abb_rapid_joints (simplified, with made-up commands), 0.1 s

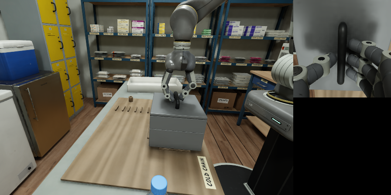R joints 9 7 -1 122 -13 60 -18, 471 -58 193, 0 3 -100, 99 -16 0, 18, tips 0 -22 176, 30 19 178, 0 19 178, -30 19 178. Torso joints 616. Base. Camera 620 499 418, -4 -92 -39, -100 4 2
MoveAbsJ [8.6,6.9,-0.8,122.2,-13.5,59.7,-17.9], v10, fine, tool0;
g_MoveTo 17.8;
Set_thumb [0.0,-21.9,176.1];
Set_index [30.3,18.9,178.1];
Set_middle [0.0,19.3,178.2];
Set_ring [-30.3,19.4,178.0];
Set_torso [616.0];
Set_base [0.0,0.0,0.0];

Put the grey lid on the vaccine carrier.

g_MoveTo 25.7;
Set_thumb [0.0,-25.8,175.9];
Set_index [30.3,22.8,178.0];
Set_middle [0.0,23.8,178.2];
Set_ring [-30.3,23.2,178.0];
